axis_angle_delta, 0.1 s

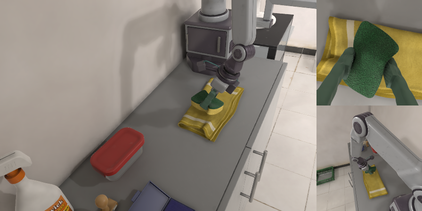R 355 137 896, 4 -43 -90, -100 4 -6, 43. Camera 959 387 1434, -61 -47 -64, -53 84 -11

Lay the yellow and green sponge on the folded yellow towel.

position: -1.6 0.2 -2.4; rotation: 0.01 0.17 -0.99 2.0; gripper: 4.1
